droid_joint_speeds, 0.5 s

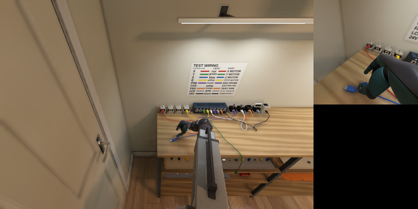R joints 34 76 54 47 -59 -36, 605 -194 923, 8 49 -87, 99 -13 2, 14, tips 15 24 122, 15 70 123, 6 36 87, -8 31 78, -18 32 70. Torso joints 714. Base. Camera 35 145 1704, 74 -23 -64, -30 -95 0

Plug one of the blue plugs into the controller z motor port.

[0.03, -0.05, 0.009, 0.02, -0.05, -0.14, 0.85, 0.000, 0.000, 0.000, 0.000, 0.000, 0.000, 0.000, 0.000, 0.000, 0.000, 0.000, 0.000, 0.000, 0.000, 0.000, 0.000, 0.000, 0.000, 0.000]
